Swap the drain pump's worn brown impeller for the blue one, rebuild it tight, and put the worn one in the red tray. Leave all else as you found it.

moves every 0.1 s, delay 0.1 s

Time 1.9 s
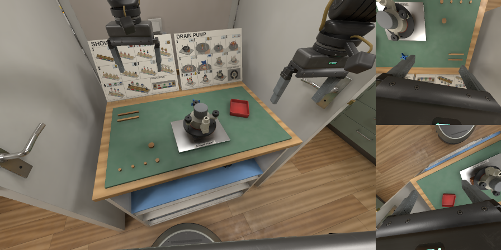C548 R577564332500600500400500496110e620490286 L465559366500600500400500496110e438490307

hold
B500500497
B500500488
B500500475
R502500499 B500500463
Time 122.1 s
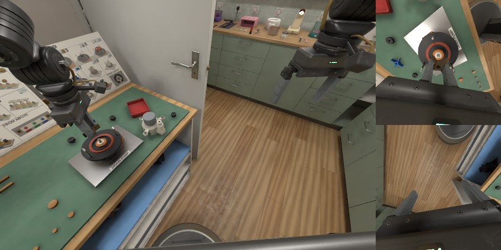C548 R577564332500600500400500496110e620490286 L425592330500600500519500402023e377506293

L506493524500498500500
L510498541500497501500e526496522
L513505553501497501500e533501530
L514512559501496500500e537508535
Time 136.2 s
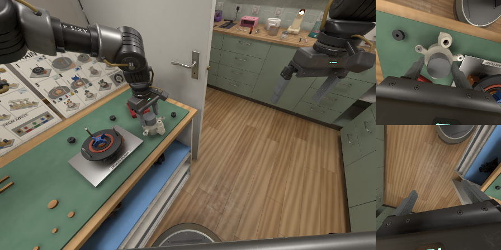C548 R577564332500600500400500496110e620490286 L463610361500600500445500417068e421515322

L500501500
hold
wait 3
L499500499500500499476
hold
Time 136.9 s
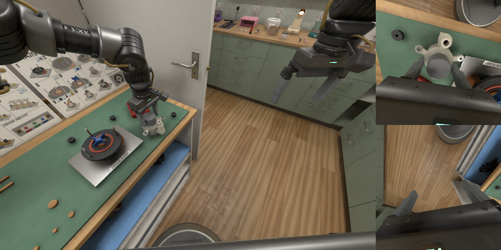C548 R577564332500600500400500496110e620490286 L463611361500600500445500417068e421515322

L499500499500500500500
hold
hold
hold
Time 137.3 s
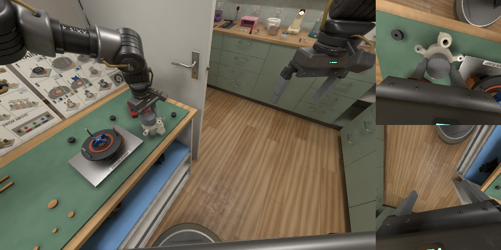C548 R577564332500600500400500496110e620490286 L463611360500600500445500417051e420515322

L500498500
L500493500500500500492
L500486500
L500481500
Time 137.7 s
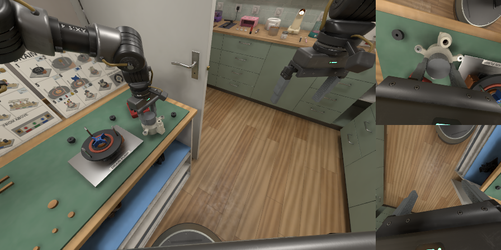C548 R577564332500600500400500496110e620490286 L463609360500600500445500417051e420515322

L500477499
L499476499
L498476498
L496476497
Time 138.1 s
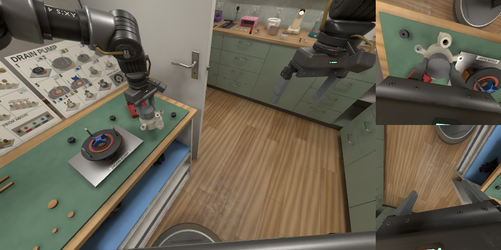C548 R577564332500600500400500496110e620490286 L463600360500600500445500417051e420510319

L496475497
L495476496
L494476494
L492478493
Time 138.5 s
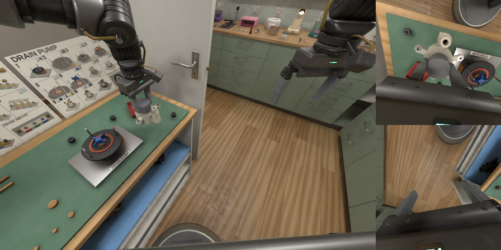C548 R577564332500600500400500496110e620490286 L461591359500600500445500417051e419504315

L491479492
L489480491
L487481490
L486483489
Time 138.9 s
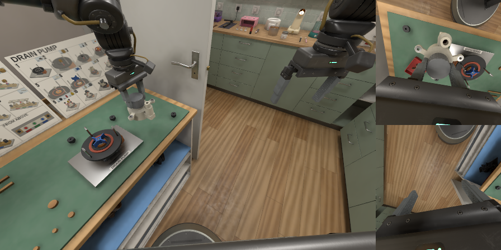C548 R577564332500600500400500496110e620490286 L457582355500600500445500417051e415498311

L485485488
L484488486
L483490485
L482492485
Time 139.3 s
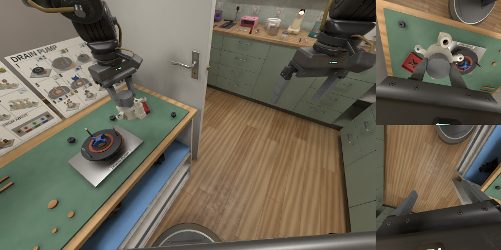C548 R577564332500600500400500496110e620490286 L450577350500600500445500417051e409494305

L482494485
L482496485
L481498484e481496486
L481500484e481497486
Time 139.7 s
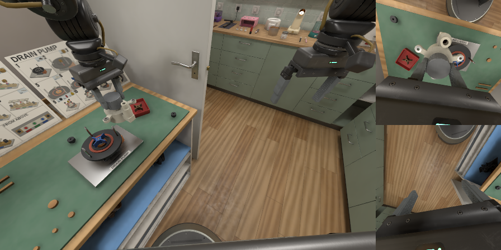C548 R577564332500600500400500496110e620490286 L443575345500600500445500417051e401493300

L481501484e481499486
L482502485
L482503485
L482505485
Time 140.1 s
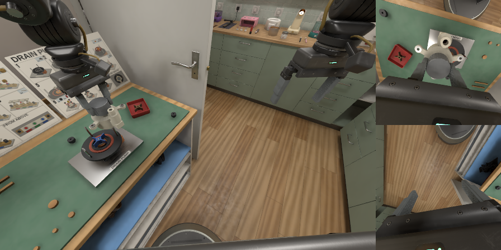C548 R577564332500600500400500496110e620490286 L435576338500600500445500417051e393493295

L482506485
L482506485
L483507486
L488508489
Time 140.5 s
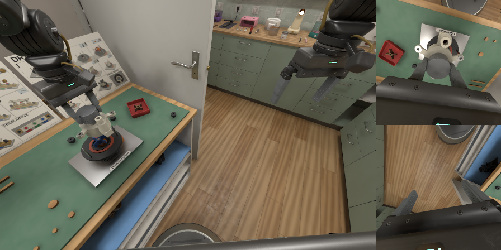C548 R577564332500600500400500496110e620490286 L428578332500600500445500417051e385495290

L492509493
L496513497
L499516499
L500517500
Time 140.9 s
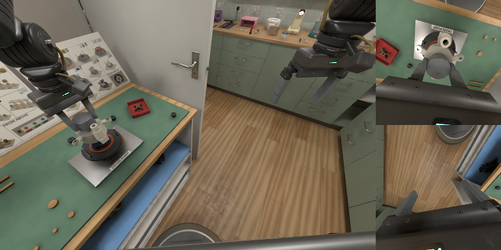C548 R577564332500600500400500496110e620490286 L424583330500600500445500417051e380498288

L500514499
L500509499
hold
hold
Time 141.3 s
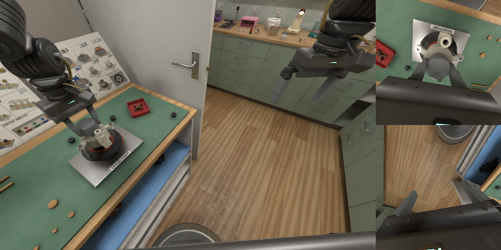C548 R577564332500600500400500496110e620490286 L425588330500600500445500417051e379501291

hold
L500500501
hold
L500502500
L501503500
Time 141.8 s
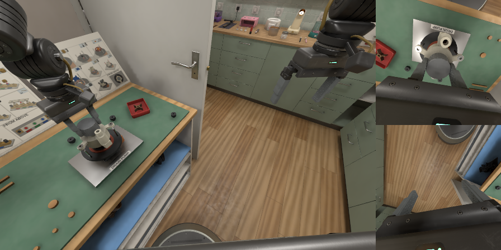C548 R577564332500600500400500496110e620490286 L424589330500600500445500417051e379501291

L501504500
L500505500
L500505499
L500505499
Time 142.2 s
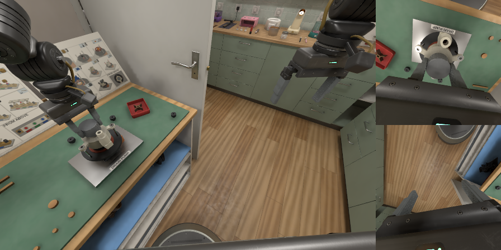C548 R577564332500600500400500496110e620490286 L425590330500600500445500417051e379502292

L500505500e501500501
L500506500
L500505500
L500505499
